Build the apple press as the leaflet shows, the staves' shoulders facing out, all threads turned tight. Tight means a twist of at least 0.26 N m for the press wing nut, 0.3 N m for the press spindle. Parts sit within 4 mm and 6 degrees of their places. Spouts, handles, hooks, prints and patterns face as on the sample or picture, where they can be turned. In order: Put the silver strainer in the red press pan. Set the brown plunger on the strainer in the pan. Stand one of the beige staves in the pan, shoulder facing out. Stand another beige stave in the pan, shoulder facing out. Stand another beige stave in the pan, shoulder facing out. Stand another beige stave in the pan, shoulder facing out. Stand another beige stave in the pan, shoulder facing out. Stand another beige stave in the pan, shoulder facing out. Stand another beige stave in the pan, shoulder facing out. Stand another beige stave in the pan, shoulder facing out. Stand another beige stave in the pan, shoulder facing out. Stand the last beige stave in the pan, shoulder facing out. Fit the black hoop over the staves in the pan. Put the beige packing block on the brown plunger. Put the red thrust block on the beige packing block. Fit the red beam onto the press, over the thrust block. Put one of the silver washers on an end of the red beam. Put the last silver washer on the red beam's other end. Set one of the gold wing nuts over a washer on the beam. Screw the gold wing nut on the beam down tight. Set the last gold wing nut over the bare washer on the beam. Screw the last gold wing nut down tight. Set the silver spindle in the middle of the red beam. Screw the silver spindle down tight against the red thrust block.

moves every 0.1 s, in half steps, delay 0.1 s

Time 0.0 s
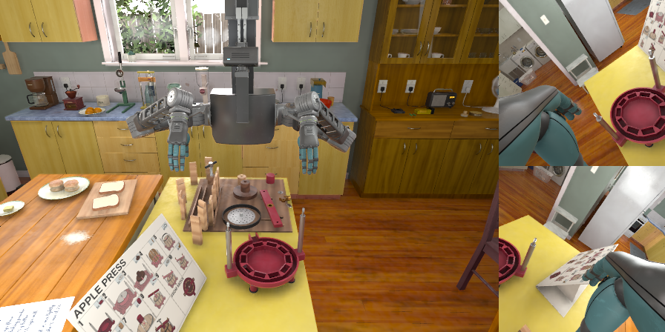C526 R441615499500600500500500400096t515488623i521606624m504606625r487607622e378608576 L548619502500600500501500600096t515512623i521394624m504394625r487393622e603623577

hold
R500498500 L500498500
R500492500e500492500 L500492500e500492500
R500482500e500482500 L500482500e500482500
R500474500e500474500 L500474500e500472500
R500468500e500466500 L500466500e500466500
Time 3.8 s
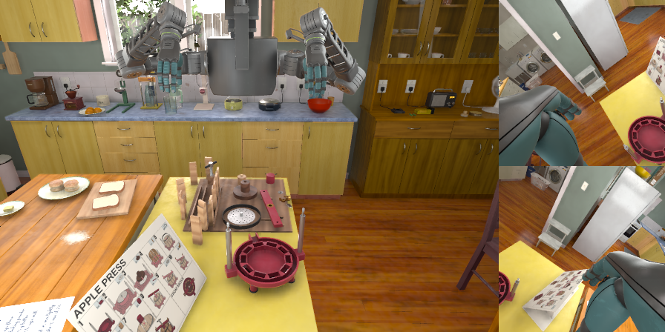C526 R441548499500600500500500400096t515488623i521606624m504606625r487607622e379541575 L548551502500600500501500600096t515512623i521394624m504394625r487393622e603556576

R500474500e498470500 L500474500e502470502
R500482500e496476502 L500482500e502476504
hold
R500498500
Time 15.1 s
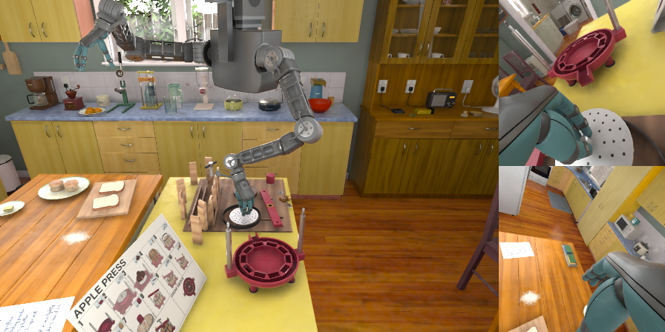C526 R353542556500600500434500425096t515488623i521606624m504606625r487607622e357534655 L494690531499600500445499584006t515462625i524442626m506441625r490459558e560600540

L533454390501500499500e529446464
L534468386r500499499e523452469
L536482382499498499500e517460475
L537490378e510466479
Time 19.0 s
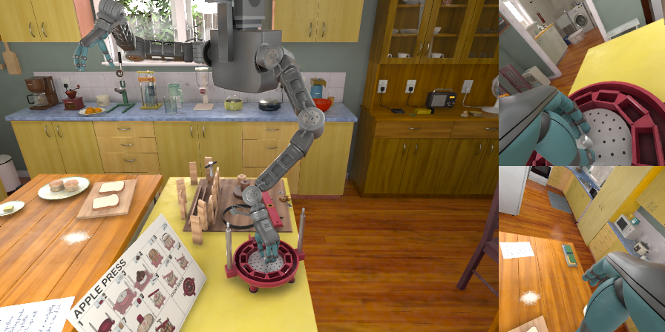C526 R353542556500600500434500425096t515488623i521606624m504606625r487607622e357534655 L514692463501600494445506583024t515472624i524433625m506433625r490458560e558590529

L500492500i500501500r500501505
L499482501
L500464503e520476489
L498452510500502500500e528468489
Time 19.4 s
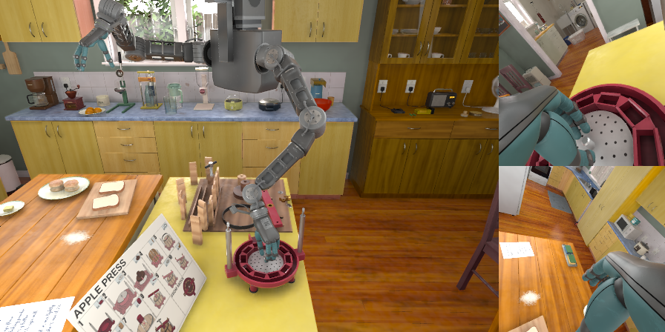C526 R353542556500600500434500425096t515488623i521606624m504606625r487607622e357534655 L514690463501600494445506583023t515472624i524434625m506434625r490459566e559589529

L498452527500504500500e534468495
L492460552500506500500t500506500i500494500m500494500r500501500e537472501
L487476585503508500500t500518500i500482500m500482500e537478506
L484488610503512500500t500519500i500481500m500481500e532486510
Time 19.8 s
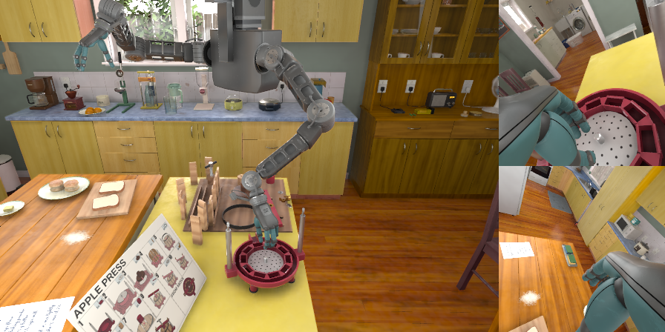C526 R353542556500600500434500425096t515488623i521606624m504606625r487607622e357534655 L512680471501600493448506585030t515476624i524431625m506431625r490460566e566582528

L481498624503514500500e527494513
L480500628503516500500e520502514
L480500626503516500500e514508517
L481500627503514500500e508514517
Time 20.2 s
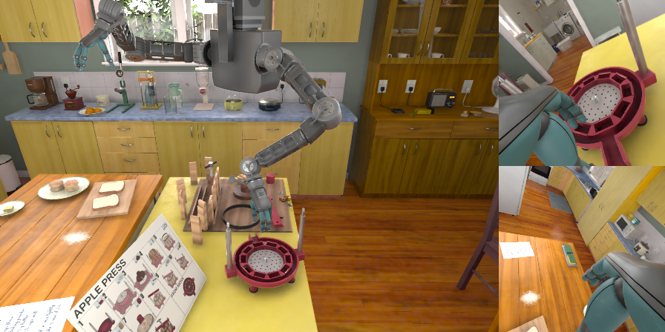C526 R353542556500600500434500425096t515488623i521606624m504606625r487607622e357534655 L509679498500600495457505590063t515492624i524414625m506414625r490460566e573581530

L480500628503514500500e503522520
L480500628501514499500e498528521
L481500627501516499500
L478500627503516500500
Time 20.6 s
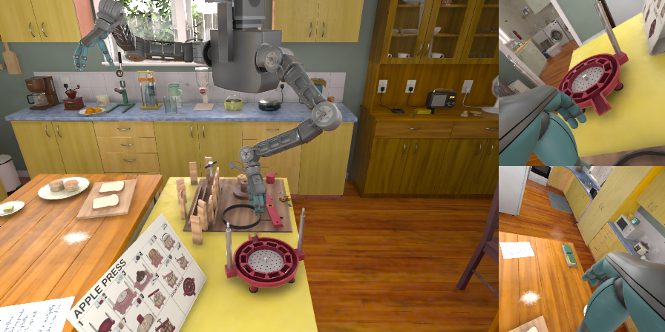C526 R353542556500600500434500425096t515488623i521606624m504606625r487607622e357534655 L504679525500600496467504594063t515493624i524414625m506414625r490460566e574585535

L481500627503514500500
L480500628503514500500
L480500631503516500500e477550539
L480500631501516499500e470552543
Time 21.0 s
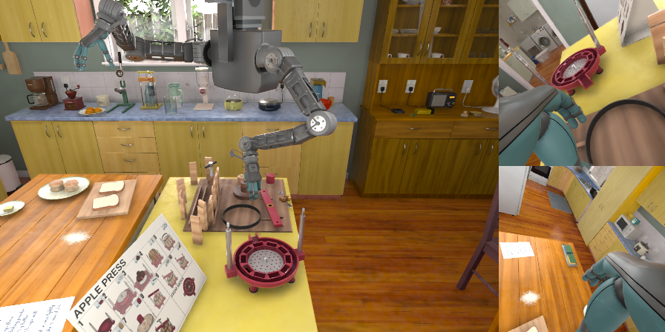C526 R353542556500600500434500425096t515488623i521606624m504606625r487607622e357534655 L500678553499600498478502597063t515493624i524414625m506414625r490460566e571594542

L480500628501514499500e468552550
L481504627503514500500e469550558
L483508614503514500500e468546556
L484512599501512499500
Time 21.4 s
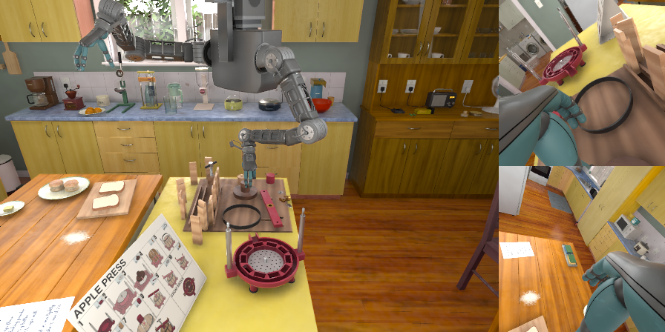C526 R353542556500600500434500425096t515488623i521606624m504606625r487607622e357534655 L496678581499600499489501599063t515493624i524414625m506414625r490460566e565605553

L489512569501508499500
L494512542501506499500
L498508518
L497502506501500501500
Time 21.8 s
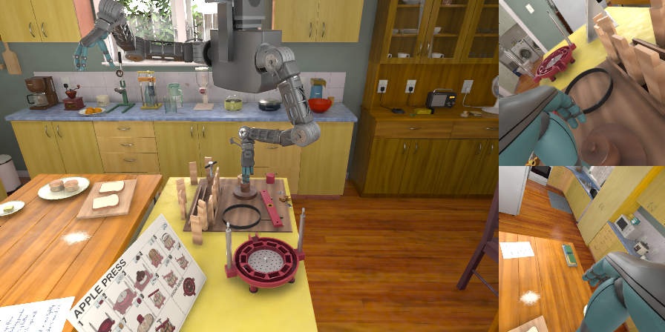C526 R353542556500600500434500425096t515488623i521606624m504606625r487607622e357534655 L494681594501600499494501600063t515493624i524414625m506414625r490460566e560611562

hold
hold
L501512499
L500524497
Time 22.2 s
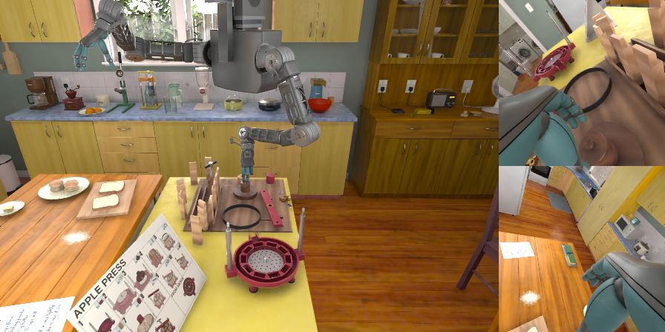C526 R353542556500600500434500425096t515488623i521606624m504606625r487607622e357534655 L494681594500600500494500600063t515493624i524414625m506414625r490460566e560612563

L500534497
L499540499
L500534500e490504501
L499520501
